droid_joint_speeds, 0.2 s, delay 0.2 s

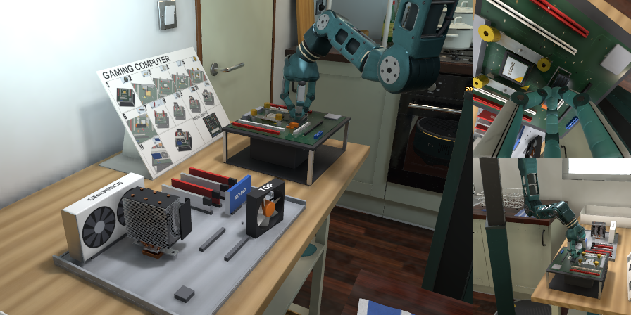R joints 68 2 107 24 -74 146, 260 -320 138, 3 0 -100, -83 55 -2, 0, tips 0 -8 153, 5 3 153, -7 4 153. Torso joints 824. Base. Camera 434 757 488, -1 -91 -41, -100 1 0

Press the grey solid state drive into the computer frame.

[0.00, 0.01, -0.03, 0.00, 0.02, -0.01, 1.00, 0.000, -0.005, 0.002, 0.000, 0.000, 0.000, 0.000, 0.000, 0.000, 0.000, 0.000, 0.000, 0.00]
